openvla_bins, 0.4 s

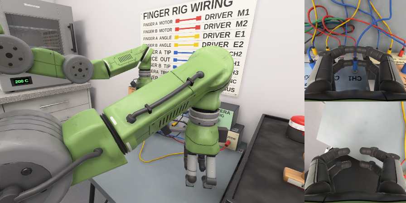R 105 181 373, -1 95 32, 14 -32 94, 20, tips 18 -18 130, 18 18 131, -18 18 131, -18 -18 131. L -37 18 790, -1 95 32, -76 -22 62, 0, tips 18 7 131, 18 -6 131, -18 -11 129, -18 11 129. Base. Camera 370, 1 -95 -32

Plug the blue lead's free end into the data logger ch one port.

128 128 128 128 128 128 41 128 128 128 128 128 128 128 128 128 128 128 128 133 125 133 128 128 128 0 128 128 128 128 128 128 128 128 128 128 128 128 128 128 128
